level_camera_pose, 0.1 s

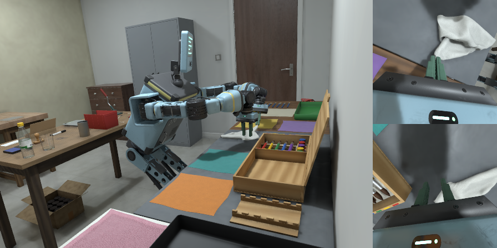R 301 439 1366, 0 100 0, -76 0 65, 30. L 410 438 1560, -22 85 -47, -96 -12 24, 2. Base. Camera 495, -2 25 97, 100 9 0
R575610592500600500424500565030 L602609640478585453404488524002 B500500500

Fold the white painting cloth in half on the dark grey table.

R572610591499600500424500565030 L600609639478586453404488524000 B507508500
